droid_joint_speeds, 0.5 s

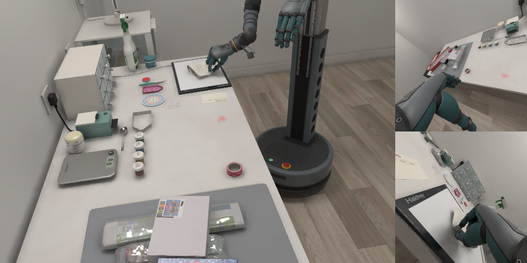R joints -21 21 -24 112 -52 -78 68, 319 -284 772, 10 -47 -88, 80 -49 35, 0, tips 15 38 124, 16 56 126, 6 44 72, -10 40 64, -21 39 58. L joints 86 51 -76 115 60 -85 63, 478 150 1049, 0 0 -100, -100 0 0, 96, tips 15 12 123, 21 -106 124, 4 -106 125, -13 -107 122, -28 -104 102. Torso joints 761. Camera 1471 609 1459, -61 -54 -58, -61 78 -9

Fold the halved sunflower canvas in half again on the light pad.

[0.18, 0.09, 0.21, 0.17, 0.92, -0.29, -0.67, 0.93, 0.000, -0.002, -0.001, 0.001, 0.001, 0.000, 0.000, 0.000, 0.000, 0.000, 0.000, 0.003, 0.000, 0.000, 0.000, 0.00, 0.00, 0.00, 0.00, 0.00, 0.00, 0.00, 0.00, 0.000, 0.000, 0.000, 0.000, 0.000, 0.000, 0.000, 0.000, 0.000, 0.000, 0.000, 0.000, 0.000, 0.000, 0.000, -0.001]
